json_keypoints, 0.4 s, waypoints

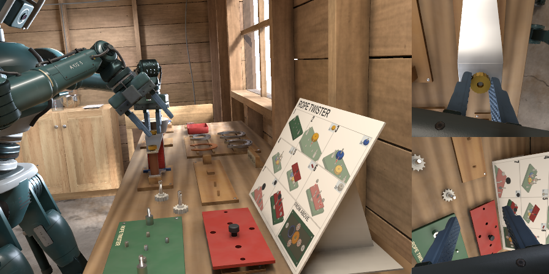R 510 -141 234, 57 11 -81, 79 19 58, 60. L 410 202 156, 0 -1 -100, -100 6 0, 25. Base. Camera 726 -1057 381, -11 97 -20, 99 10 -6
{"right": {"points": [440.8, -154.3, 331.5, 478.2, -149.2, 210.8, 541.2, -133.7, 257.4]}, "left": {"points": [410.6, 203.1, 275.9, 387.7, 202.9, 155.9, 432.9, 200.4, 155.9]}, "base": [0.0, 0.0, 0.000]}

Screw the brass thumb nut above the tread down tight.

{"right": {"points": [440.7, -154.0, 331.5, 478.2, -149.1, 210.8, 541.1, -133.6, 257.4]}, "left": {"points": [410.6, 202.8, 275.9, 398.6, 215.5, 155.8, 422.0, 187.6, 156.0]}, "base": [-0.1, 0.0, 0.000]}
